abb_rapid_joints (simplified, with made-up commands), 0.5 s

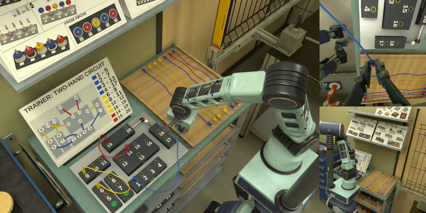R joints -77 25 -51 125 6 39 98, 382 144 170, 12 -23 -97, 96 28 5, 13. Torso joints 386. Base. Camera -26 697 1208, 42 -44 -80, -71 -71 1
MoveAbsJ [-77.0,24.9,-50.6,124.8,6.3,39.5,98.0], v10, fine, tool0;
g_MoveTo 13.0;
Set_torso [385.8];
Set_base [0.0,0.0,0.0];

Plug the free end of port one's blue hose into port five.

MoveAbsJ [-64.6,23.9,-36.4,111.7,29.9,45.4,91.3], v400, fine, tool0;
g_MoveTo 0.2;
Set_base [0.0,0.1,0.0];
